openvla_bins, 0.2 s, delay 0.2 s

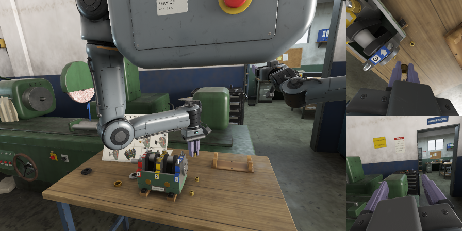R 414 -222 826, 10 -46 88, 98 -11 -17, 80. L 94 170 828, 5 96 28, 92 -15 36, 16. Base. Camera 1370, -5 -96 -28

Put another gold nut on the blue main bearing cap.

128 128 128 128 128 128 217 115 124 134 126 107 123 0 128 128 128
